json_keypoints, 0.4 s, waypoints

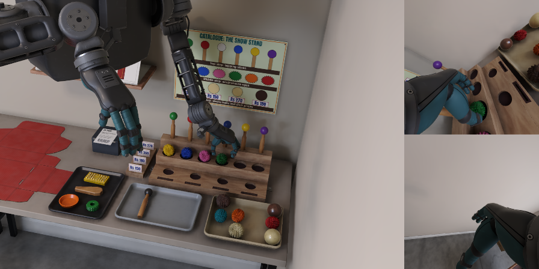R 421 -200 667, 0 0 -100, 100 0 0, 96, tips 15 -12 123, 21 106 124, 4 106 125, -13 107 122. L 72 512 134, -16 14 -98, -66 -75 0, 58, tips 15 -10 125, 24 -84 126, 7 -83 125, -10 -40 66. Base. Camera 1091 -641 1170, -60 60 -53, 68 73 7
{"right": {"points": [421.6, -200.2, 787.4, 363.4, -200.0, 667.5, 479.4, -200.0, 667.4], "thumb": [14.9, -12.0, 123.1], "index": [21.1, 105.7, 124.2], "middle": [3.9, 106.3, 125.3], "ring": [-12.5, 106.7, 121.6]}, "left": {"points": [90.7, 495.8, 251.2, 46.3, 482.8, 133.8, 98.0, 541.7, 133.8], "thumb": [14.8, -10.4, 124.9], "index": [24.1, -84.4, 125.5], "middle": [6.6, -83.2, 124.9], "ring": [-9.9, -40.3, 66.1]}, "base": [0.0, 0.0, 0.000]}

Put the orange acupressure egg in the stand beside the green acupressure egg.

{"right": {"points": [421.9, -200.6, 787.7, 363.8, -200.6, 667.8, 479.8, -200.5, 667.6]}, "left": {"points": [223.1, 401.8, 238.9, 177.7, 412.0, 121.6, 251.1, 439.3, 121.6], "thumb": [14.9, -10.2, 124.9], "index": [24.0, -84.1, 125.5], "middle": [6.7, -83.2, 124.9], "ring": [-9.9, -40.3, 65.7]}, "base": [-0.2, -0.1, 0.000]}
